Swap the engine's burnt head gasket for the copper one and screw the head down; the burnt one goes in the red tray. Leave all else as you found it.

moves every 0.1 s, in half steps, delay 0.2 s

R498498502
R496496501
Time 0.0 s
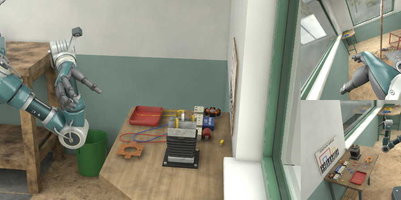C521 R453614563572555458452497413096t515488623i521606624m504606625r487607622l472604602e430670621

R496488501e498490500
R496476501e498478500
R498464502e496466499
R498454502e500458498
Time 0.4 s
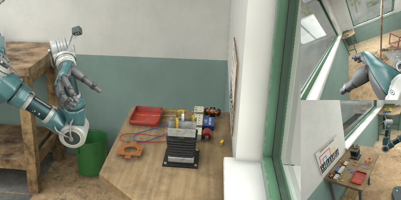C521 R453611563572555458452497413096t515488623i521606624m504606625r487607622l472604602e430667621

R498444502e506448499
R496444501e508446499
R495450503e504452499
R497454504e500458498
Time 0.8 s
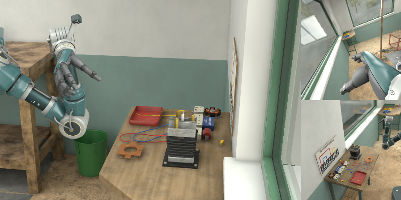C521 R453601563572555458452496413096t515488623i521606624m504606625r487607622l472604602e431657621

R498454502e498458500
R498454502e498456500
R496454501e498458500
R496454501e498458500
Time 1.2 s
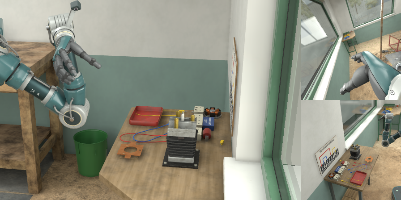C521 R453592563572555458452496413096t515488623i521606624m504606625r487607622l472604602e431648621

R496454501e498456500
R498454502e498458500
R497456504e498458500
R497456504e498460500
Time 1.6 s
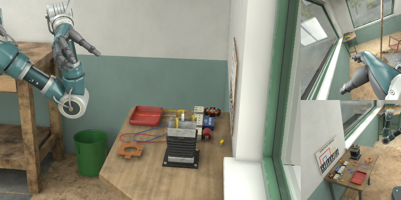C521 R453582563572555458452497413096t515488623i521606624m504606625r487607622l472604602e431638621

R496456501e498460500
R496454501e498456500
R496454501e498456500
R498454502e498458500
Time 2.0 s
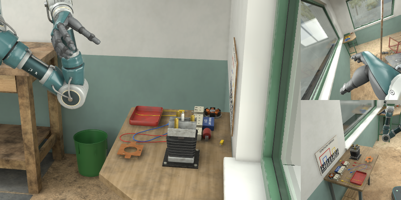C521 R453572563572555458452497413096t515488623i521606624m504606625r487607622l472604602e431629621

R498460502e492464499
R496472501e488476500
R495484503
hold
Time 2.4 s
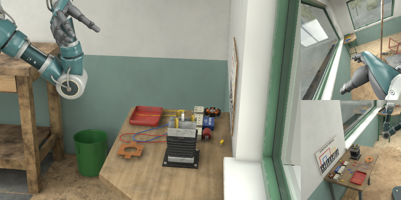C521 R453566563572555458452497413096t515488623i521606624m504606625r487607622l472604602e430622621

hold
hold
hold
hold
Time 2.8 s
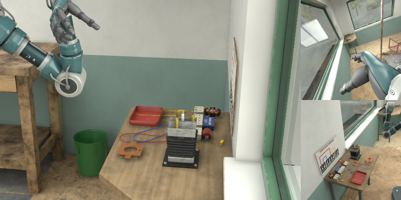C521 R453565563572555458452497413096t515488623i521606624m504606625r487607622l472604602e430621622

R496498501 B502501498
B508502494
B517505487
B527508480
B536511473
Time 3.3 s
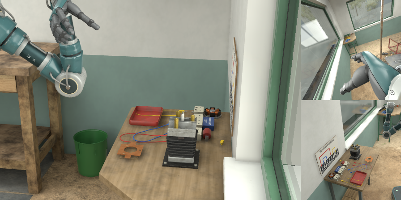C521 R453565563572555457451497413096t515488623i521606624m504606625r487607622l472604602e432621622

B543512467
B548513463
B551514461
B553514460
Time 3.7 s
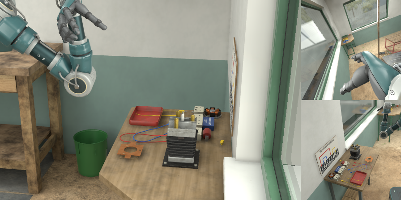C521 R460565563568555451444496417096t515488623i521606624m504606625r487607622l472604602e444621623

B553514459
B552513460
B548513463
B543512467
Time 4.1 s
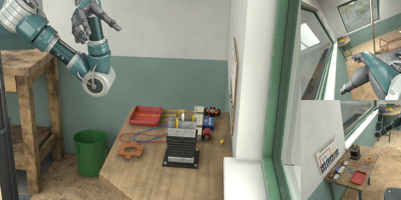C521 R469565560562555444435496424096t515488623i521606624m504606625r487607622l472604602e460621622

B537510472
B529508477
B520506484
B510504491
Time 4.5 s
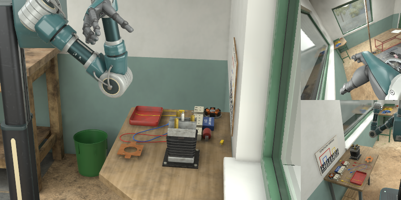C521 R475565558557555438428496431096t515488623i521606624m504606625r487607622l472604602e471621620

hold
hold
hold
hold
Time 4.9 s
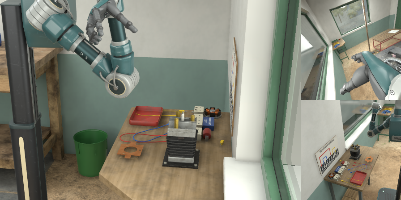C521 R476565557555555437426497432096t515488623i521606624m504606625r487607622l472604602e473621620

hold
hold
hold
hold
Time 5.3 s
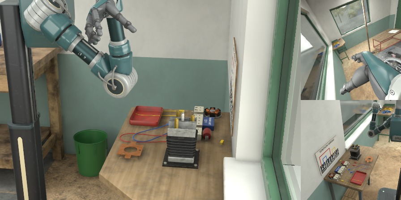C521 R476565557555555437426496432096t515488623i521606624m504606625r487607622l472604602e473621620

R496498503
Ri499500500m500493500r500499500
Ri497500500m500467494r500480501l501492504
Ri495500500m501445473r501448487l503463506
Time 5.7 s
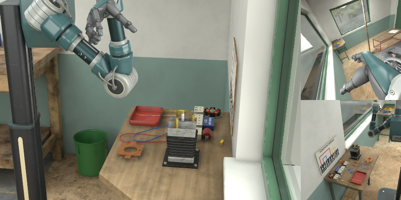C521 R476565557555555437426497432096t515488623i521606624m504605625r487606622l472604602e473621620

Ri495500500m502450457r502438457l507439486
Rm502474461r502460447l506448460
Rl504475456
Rm500498493r501499488
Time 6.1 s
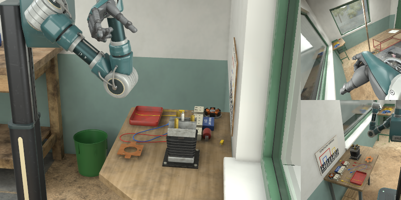C521 R476565557555555437426497432072t515488623i515605624m506544581r489540575l479539578e473621620

Rm500499495r500500498
Rr500500498
Rr500500498l501500498
Rr500500498
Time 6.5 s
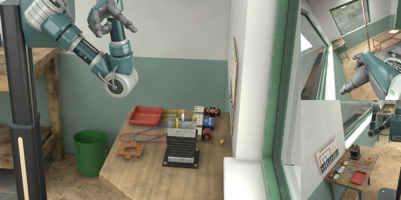C521 R476565557555555437426497432072t515488623i515605624m506543575r490540569l479538563e473621620

Rr500500498l500500498
hold
Rl500500499
hold
R507500507498496502500
R531500516495488505500e488514498
R567506530492476511500e477526493
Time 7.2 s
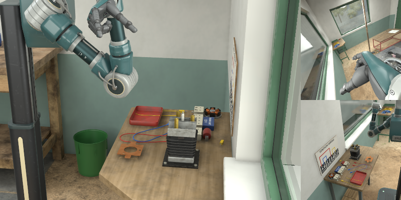C521 R478565558556555438428495431072t515488623i515605624m506543574r490540566l479539560e473621620

R605520549489462518500e462538492
R635546574488450526500e450548493
R647580603489440534500e438556493
R646622631494434541500e428558493
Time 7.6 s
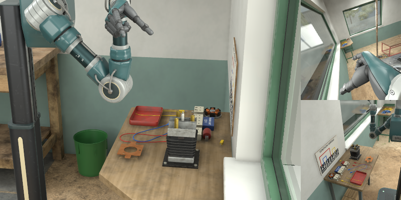C521 R497570567562558448447483417072t515488623i515605624m506543574r490540566l479539560e466628619

R625662653501432548500e420556490
R590696664508434553500e416550491
R545710663511440557500e416544493
R505706649512448555500e422536492
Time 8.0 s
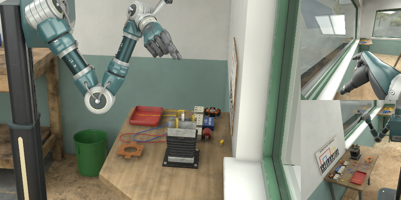C521 R523602597557578475496473404072t515488623i515605624m506543574r490540566l479539560e450639618

R475680627514460549500e434528492
R464640597512472539500e449518496
R469588561508482527500e467510497
R482540529e486504498
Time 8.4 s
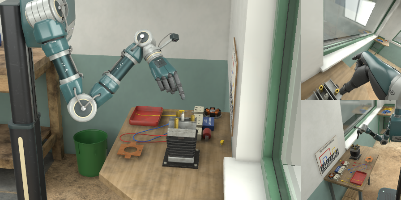C521 R520640624531595495531485406072t515488623i515605624m506543574r490540566l479539560e437645617

R493512509503496504500
hold
hold
hold
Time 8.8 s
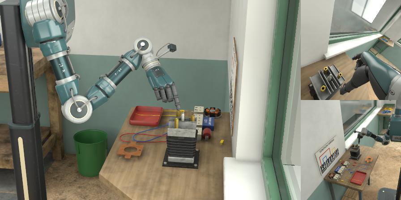C521 R518646627526597499536489407072t515488623i515605624m506543574r490540566l479539560e434646616

hold
R497498505
R495496505
hold
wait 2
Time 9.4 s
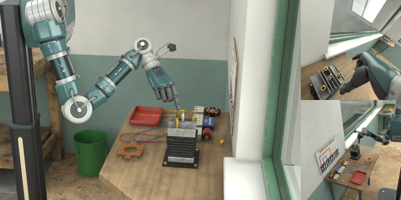C521 R517645628526597499536489407072t515488623i515605624m506543574r490540566l479539560e434646617

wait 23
Ri500498501
R501494504500502502500t500506502i500488502
R503490506501502506500t500511501i500483501
R505488505501502506500t500511501i500487500e519496519
R507494505499504506500t500511500i500490500e515500530
R509510507500506510500t500511500i500489500e512502541
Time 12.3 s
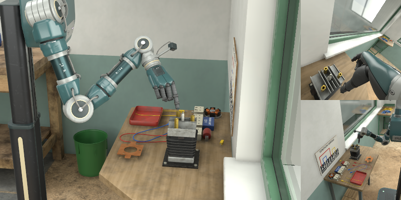C521 R518644628523597499535491407053t515498625i515589625m506543574r490540566l479539560e437645619

R513528506502510516500t500512500i500487500e515500546
R515540508503512518500t500511500i500488500e516498548
R513542508503512518500t500510500i500489500e517496542
R509538507500508516500t500510500i500495500e513496530
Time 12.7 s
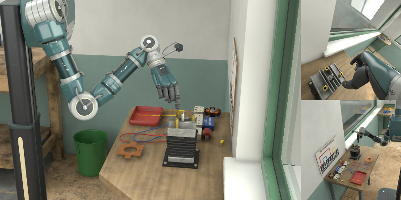C521 R520647629515599499531494405035t515510625i515577625m506543574r490540566l479539560e440646628

R505530503502506514500t500509500i500496500
R500528502502504512500t500503499i500494499l500500499
R500526502502504510500t501520495i503476493m500500498r500501498l500501498
R500524502t500503500i499500500m500501500r500501500l500501500
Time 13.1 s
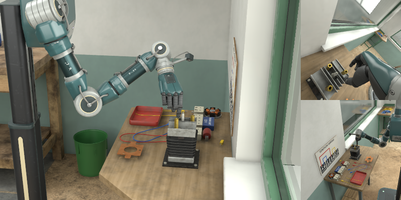C521 R522655629504600500526499403020t515521625i515569625m506543574r490540566l479539560e442645632

R500518502t501512498i501492498m500500499r500500499l500500499
R497518505t499494502i498514504m500500501r500500501l500500501
R496514503i499511502
R497508505i499512502r500500501
